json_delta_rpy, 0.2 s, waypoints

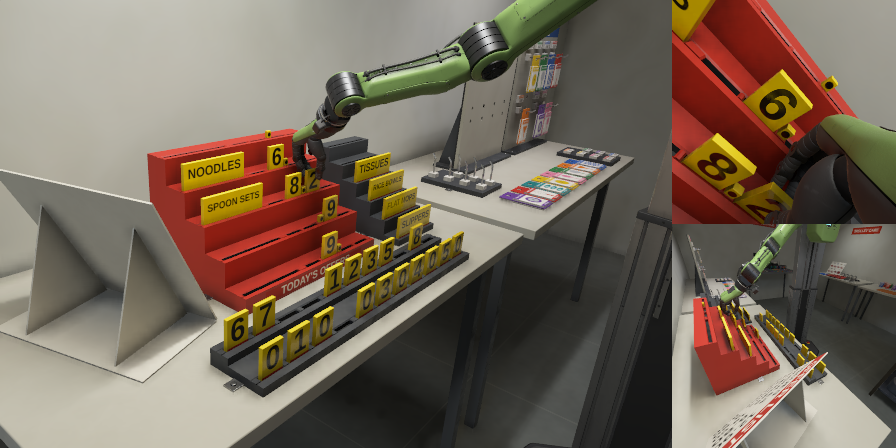R 376 -655 181, -26 -7 -96, 18 -98 3, 18, tips 15 30 125, 24 64 126, 6 62 125, -10 40 64. Base. Camera 1102 287 526, -60 -71 -36, -78 63 7

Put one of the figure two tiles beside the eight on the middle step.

{"arm": {"position": {"x": 0.0, "y": 0.0, "z": 15.0}, "rotation": {"roll": -0.2, "pitch": 0.1, "yaw": -0.1}, "grip": 0.19, "thumb": {"thumb_x": 0.3, "thumb_y": -0.5, "thumb_z": 0.0}, "index": {"index_x": 0.0, "index_y": 0.5, "index_z": 0.0}, "middle": {"middle_x": -0.4, "middle_y": 3.6, "middle_z": 1.1}, "ring": {"ring_x": 0.0, "ring_y": -0.2, "ring_z": 1.5}}, "base": {"forward": -0.1, "left": 0.0, "turn_left": 0.0}}
